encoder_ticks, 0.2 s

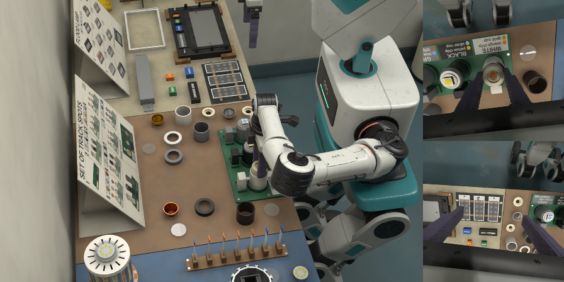R joints 147 78 -111 117 -63 115 -137, 309 -370 268, 0 0 -100, 0 100 0, 128. L joints 110 27 -104 122 -77 77 -83, 332 68 97, 1 0 -100, -9 100 0, 44. Torso joints 280. Base. Camera 571 1162 1422, -6 -67 -74, -100 9 0
3719,2931,783,3378,1335,3357,491,128,3303,2350,866,3435,1172,2920,1100,44,280,0,0,2048

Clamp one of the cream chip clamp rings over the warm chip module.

3718,2928,783,3374,1335,3356,490,128,3291,2348,855,3434,1157,2910,1101,34,279,0,0,2048
